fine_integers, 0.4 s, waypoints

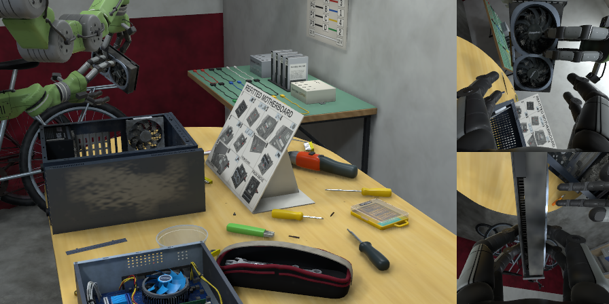R 604 158 367, 5 37 -93, -100 -2 -6, 27, tips 19 -24 146, 18 18 147, -18 23 146, -18 -24 146. L 533 106 305, 100 2 5, -4 -37 93, 112, tips 19 64 146, 18 -64 147, -18 -64 146, -18 64 147. Base. Camera -665 -1481 759, 70 63 -34, 66 -75 -2
60356,15771,36664,-20210,19569,3231,2658,1853,-2427,14618,1842,1831,14727,-1842,2250,14643,-1842,-2434,14597,53339,10569,30541,14313,9868,15262,11233,1885,6421,14631,1842,-6412,14683,-1842,-6398,14636,-1842,6434,14678,0,0,0

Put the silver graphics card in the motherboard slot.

59910,15010,36589,-20083,19820,3228,1183,1853,173,13518,1842,-2269,12127,-1842,-1544,12675,-1842,1266,12897,47467,16524,37399,18945,10113,15106,11250,1884,6424,14631,1842,-6402,14610,-1842,-6407,14628,-1842,6466,14670,-7,-5,-1
